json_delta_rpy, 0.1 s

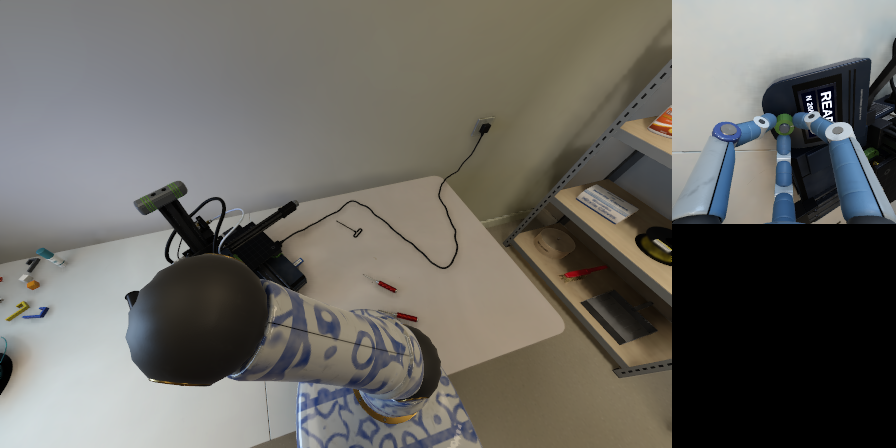R 268 363 800, 30 17 -94, 93 -27 24, 22, tips 0 -19 148, 17 10 148, -16 9 148. Base. Camera 13 131 1529, 61 -17 -78, -27 -96 0

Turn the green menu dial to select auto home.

{"arm": {"grip": 0.03, "thumb": {"thumb_x": 0.0, "thumb_y": 6.2, "thumb_z": -3.7}, "index": {"index_x": -5.3, "index_y": -3.7, "index_z": -2.6}, "middle": {"middle_x": 8.1, "middle_y": -4.2, "middle_z": -3.3}}}
